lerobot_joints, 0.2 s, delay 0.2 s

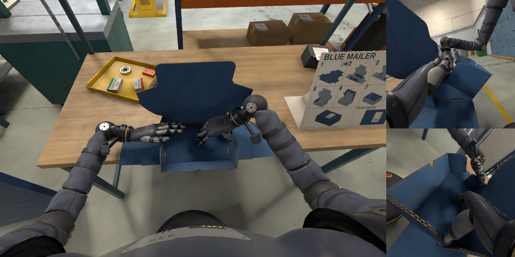R joints 17 26 -24 103 66 -87 -58, 429 -117 835, 1 4 -100, -1 100 4, 96, tips 15 -14 122, 21 106 124, 4 106 125, -12 107 121, -28 104 102. L joints 14 22 -19 83 105 -82 -63, 407 68 856, -34 -65 -68, -26 76 -60, 30, tips 56 -104 74, 26 -143 97, 4 -153 102, -18 -145 97, -40 -123 85. Torso joints 730. Base. Head -5 57. Camera 116 -6 1429, 54 -5 -84, -9 -100 0
{"right_j1.pos": 17.2, "right_j2.pos": 26.3, "right_j3.pos": -24.2, "right_j4.pos": 103.4, "right_j5.pos": 65.7, "right_j6.pos": -86.5, "right_j7.pos": -58.0, "right_grip.pos": 100, "right_thumb_x.pos": 14.8, "right_thumb_y.pos": -13.6, "right_thumb_z.pos": 121.7, "right_index_x.pos": 21.2, "right_index_y.pos": 106.0, "right_index_z.pos": 123.9, "right_middle_x.pos": 4.1, "right_middle_y.pos": 106.2, "right_middle_z.pos": 125.3, "right_ring_x.pos": -12.1, "right_ring_y.pos": 107.2, "right_ring_z.pos": 121.3, "right_little_x.pos": -28.0, "right_little_y.pos": 104.2, "right_little_z.pos": 102.3, "left_j1.pos": 13.7, "left_j2.pos": 22.3, "left_j3.pos": -19.0, "left_j4.pos": 83.3, "left_j5.pos": 104.8, "left_j6.pos": -82.4, "left_j7.pos": -62.8, "left_grip.pos": 31, "left_thumb_x.pos": 55.8, "left_thumb_y.pos": -103.6, "left_thumb_z.pos": 74.0, "left_index_x.pos": 26.4, "left_index_y.pos": -143.0, "left_index_z.pos": 97.1, "left_middle_x.pos": 4.3, "left_middle_y.pos": -153.4, "left_middle_z.pos": 101.6, "left_ring_x.pos": -17.9, "left_ring_y.pos": -145.1, "left_ring_z.pos": 97.0, "left_little_x.pos": -40.1, "left_little_y.pos": -122.7, "left_little_z.pos": 85.2, "t1.pos": 730.4, "forward.pos": 0.0, "left.pos": 0.0, "turn_left.pos": 0.0, "pan.pos": -5.0, "tilt.pos": 57.1}

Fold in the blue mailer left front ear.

{"right_j1.pos": 19.2, "right_j2.pos": 27.0, "right_j3.pos": -21.2, "right_j4.pos": 106.9, "right_j5.pos": 69.0, "right_j6.pos": -91.5, "right_j7.pos": -54.1, "right_grip.pos": 100, "right_thumb_x.pos": 15.0, "right_thumb_y.pos": -10.7, "right_thumb_z.pos": 123.1, "right_index_x.pos": 20.9, "right_index_y.pos": 106.3, "right_index_z.pos": 124.1, "right_middle_x.pos": 4.5, "right_middle_y.pos": 102.3, "right_middle_z.pos": 126.0, "right_ring_x.pos": -12.9, "right_ring_y.pos": 107.9, "right_ring_z.pos": 121.4, "right_little_x.pos": -28.3, "right_little_y.pos": 103.8, "right_little_z.pos": 101.9, "left_j1.pos": 13.7, "left_j2.pos": 21.8, "left_j3.pos": -19.2, "left_j4.pos": 81.3, "left_j5.pos": 105.3, "left_j6.pos": -82.9, "left_j7.pos": -62.3, "left_grip.pos": 31, "left_thumb_x.pos": 55.8, "left_thumb_y.pos": -103.5, "left_thumb_z.pos": 74.0, "left_index_x.pos": 26.3, "left_index_y.pos": -143.2, "left_index_z.pos": 97.3, "left_middle_x.pos": 4.2, "left_middle_y.pos": -153.2, "left_middle_z.pos": 101.5, "left_ring_x.pos": -17.9, "left_ring_y.pos": -145.2, "left_ring_z.pos": 96.9, "left_little_x.pos": -40.7, "left_little_y.pos": -121.2, "left_little_z.pos": 86.9, "t1.pos": 729.9, "forward.pos": 0.0, "left.pos": 0.0, "turn_left.pos": 0.0, "pan.pos": -4.9, "tilt.pos": 57.1}
